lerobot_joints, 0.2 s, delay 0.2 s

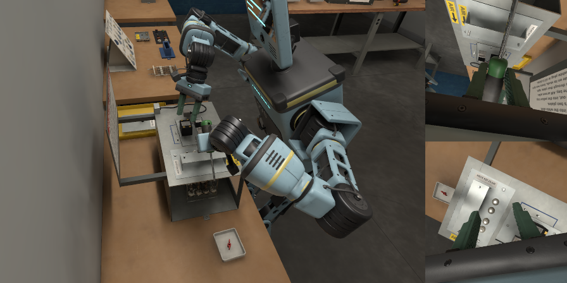R joints 146 14 -94 100 105 -75 49, 457 47 1137, 28 23 -93, 61 -79 -1, 51. L joints 129 68 -81 113 -49 77 -41, 420 219 1141, -1 -66 -75, 100 0 -1, 28. Torso joints 422. Base. Camera 618 822 1715, -24 -71 -66, -96 27 6
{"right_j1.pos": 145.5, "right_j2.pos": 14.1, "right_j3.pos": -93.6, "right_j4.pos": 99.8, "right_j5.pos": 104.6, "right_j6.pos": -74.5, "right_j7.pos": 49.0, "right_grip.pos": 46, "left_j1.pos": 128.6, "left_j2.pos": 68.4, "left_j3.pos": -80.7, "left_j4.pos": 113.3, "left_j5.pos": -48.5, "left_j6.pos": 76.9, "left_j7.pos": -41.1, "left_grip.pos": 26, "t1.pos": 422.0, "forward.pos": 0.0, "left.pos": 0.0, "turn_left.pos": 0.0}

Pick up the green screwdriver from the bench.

{"right_j1.pos": 136.9, "right_j2.pos": 15.0, "right_j3.pos": -79.1, "right_j4.pos": 95.6, "right_j5.pos": 112.0, "right_j6.pos": -70.5, "right_j7.pos": 3.6, "right_grip.pos": 51, "left_j1.pos": 128.9, "left_j2.pos": 68.4, "left_j3.pos": -80.5, "left_j4.pos": 113.2, "left_j5.pos": -48.4, "left_j6.pos": 77.1, "left_j7.pos": -41.0, "left_grip.pos": 0, "t1.pos": 420.7, "forward.pos": 0.1, "left.pos": 0.0, "turn_left.pos": 0.0}
